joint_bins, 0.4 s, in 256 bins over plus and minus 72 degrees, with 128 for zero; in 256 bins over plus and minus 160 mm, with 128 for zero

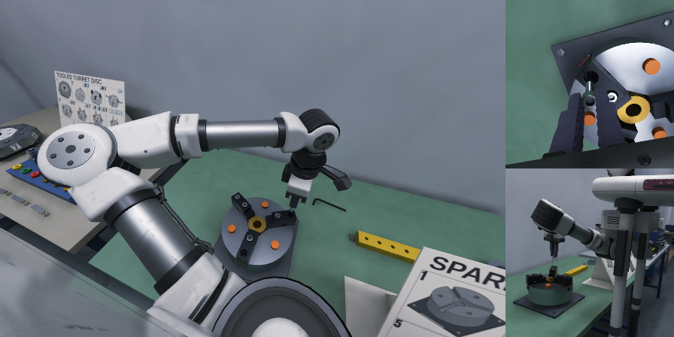R joints -78 112 71 135 61 87 -148, 547 17 221, 0 0 -100, -100 4 0, 13. Torso joints 668. Base. Camera 247 29 614, 67 25 -70, 35 -94 0

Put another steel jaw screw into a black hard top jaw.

128 127 130 129 130 127 127 1 128 128 128 128
